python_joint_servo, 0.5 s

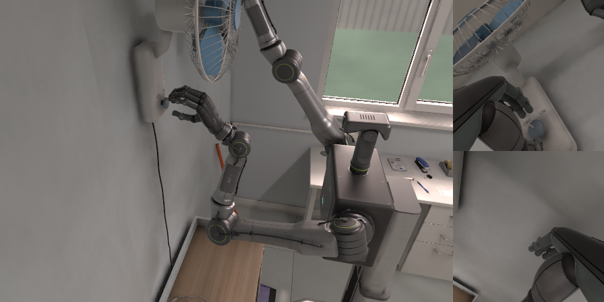R joints 137 29 15 13 -116 4, 646 -207 1806, 0 0 -100, 100 0 0, 114, tips 18 -13 147, 25 124 148, 5 125 149, -15 125 145, -33 123 122. L joints 74 5 119 -19 -66 12, 687 113 1714, 100 0 0, 0 0 -100, 48, tips 18 -23 148, 25 -89 149, 5 -88 149, -15 -88 145, -33 -91 130. Torso joints 857. Camera 320 1033 2179, 18 -82 -55, -98 -22 1
right.servo_j([2.391, 0.504, 0.266, 0.225, -2.022, 0.077])
right.gripper.move(0.114)
right.move_thumb(0.018, -0.013, 0.147)
right.move_index(0.025, 0.124, 0.148)
right.move_middle(0.005, 0.125, 0.149)
right.move_ring(-0.015, 0.125, 0.145)
right.move_little(-0.033, 0.123, 0.122)
left.servo_j([1.297, 0.087, 2.077, -0.339, -1.155, 0.205])
left.gripper.move(0.048)
left.move_thumb(0.018, -0.023, 0.148)
left.move_index(0.025, -0.089, 0.149)
left.move_middle(0.005, -0.088, 0.149)
left.move_ring(-0.015, -0.088, 0.145)
left.move_little(-0.033, -0.091, 0.130)
torso.move(0.857)

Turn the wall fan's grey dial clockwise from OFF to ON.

right.servo_j([2.392, 0.504, 0.263, 0.224, -2.021, 0.077])
left.servo_j([1.292, 0.107, 2.004, -0.338, -1.079, 0.244])
left.gripper.move(0.026)
left.move_thumb(0.018, -0.033, 0.148)
left.move_index(0.025, -0.077, 0.149)
left.move_middle(0.005, -0.079, 0.149)
left.move_ring(-0.015, -0.079, 0.145)
left.move_little(-0.033, -0.081, 0.130)
